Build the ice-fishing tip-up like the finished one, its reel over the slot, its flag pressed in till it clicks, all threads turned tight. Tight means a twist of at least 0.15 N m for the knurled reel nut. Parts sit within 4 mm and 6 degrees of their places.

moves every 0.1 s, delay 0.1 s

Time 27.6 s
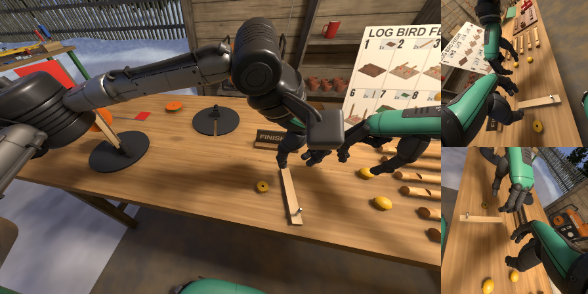C546 R569566299500600500430500571038t515520625i524574625m506573625r490540566l479539560e623556218 L535566297500600500401500485039t515480624i524426625m506426625r490460566l479461560e428532302 E511530

L506523496500515499500
L502510498500507499500
L500503499
hold
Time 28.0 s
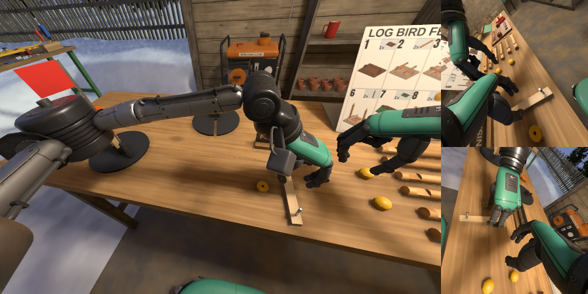C546 R569566299500600500430500571038t515520625i524574625m506573625r490540566l479539560e623556218 L538577295500600500401500511039t515480624i524426625m506426625r490460566l479461560e431540302 E511530

L500500500
hold
L500503500
L499507500
L499513500
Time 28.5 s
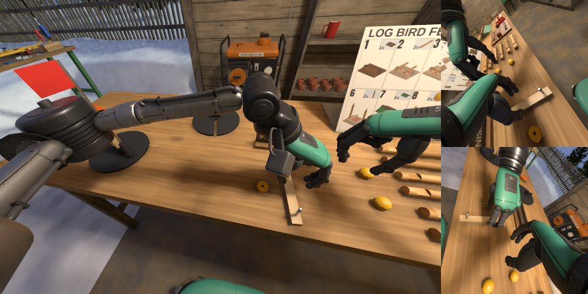C546 R569566299500600500430500571038t515520625i524574625m506573625r490540566l479539560e623556218 L538578295500600500401500510039t515480624i524426625m506426625r490460566l479461560e431540302 E511530

L499517501
L499519500
L500516500
L500511500
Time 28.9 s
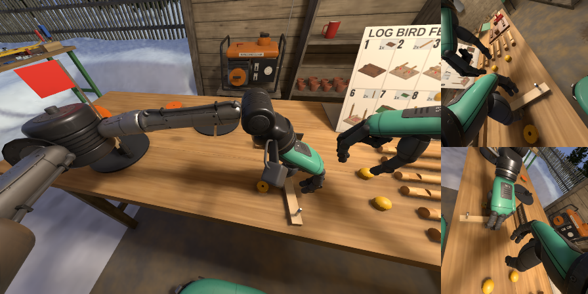C546 R569566299500600500430500571038t515520625i524574625m506573625r490540566l479539560e623556218 L538586296500600500401500510039t515480624i524426625m506426625r490460566l479461560e430545302 E511530

L500506500
hold
L500504500499500501500
hold
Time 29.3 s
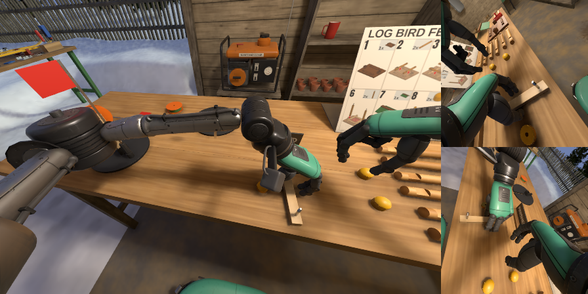C546 R569566299500600500430500571038t515520625i524574625m506573625r490540566l479539560e623556218 L538587296500600500401500510040t515481624i524426625m506426625r490460566l479461560e431545302 E511530

hold
R502490500 L499501500t500498500i500502500m500502500
R505478499 L499498500t500492500i500508500m500508500
R510461499 Lt500497500i500503500m500502500
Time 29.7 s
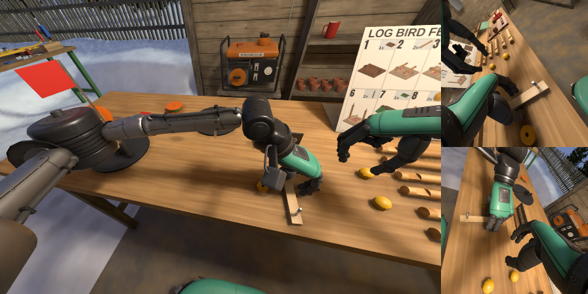C546 R569564299500600500430500571038t515520625i524574625m506573625r490540566l479539560e623556219 L538587296499600499401499510039t515481624i524426625m506426625r490460566l479461560e431545302 E511530

R515452498 Lt501481496i499508499m500508498r500500499l500499499
R521462496 Lt504464486i498517495m500516493r500500497l501500497
R524483495 Lt500499501i500504501m500504501r500500501l500499500
R520502496 Lt500500501i500502500m500502500r500500501l500500501
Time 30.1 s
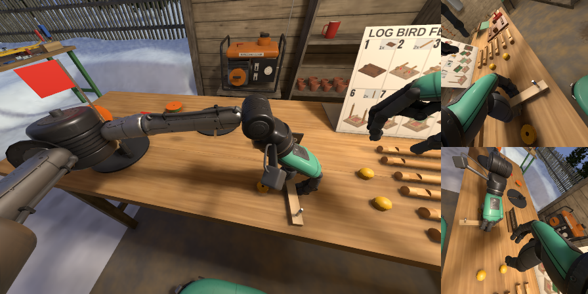C546 R576548298500600500430500571038t515520625i524574625m506573625r490540566l479539560e623551223 L538587296499600499401499510017t516466622i523434625m506434624r490460565l479461559e431545302 E511530

R512513497 Lt502481493i498511496m499510496r500499499l500500499
R505511499 Lt505461479i497519492m499518491r500500497l501500497
L500499500t505461479
R499500500 L500495500t505461479i498522492m499520492r500500497l501499497e499494500
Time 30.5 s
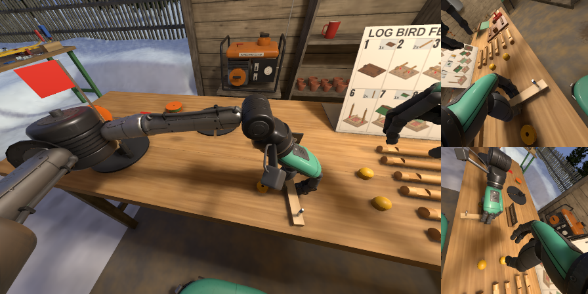C546 R582550297500600500430500571038t515520625i524574625m506573625r490540566l479539560e624551218 L537587296499600499401499510016t516467623i523436624m506436624r490460564l479461557e431545302 E511530

L500490500m499520491r500500497
L501481500500496500500t504464480i497522492l500500498
L502474500500490500500t503468484i496518493m500517492r500499497l500500498
L503473502500480500500t502474489i497514495m501513495l500500498
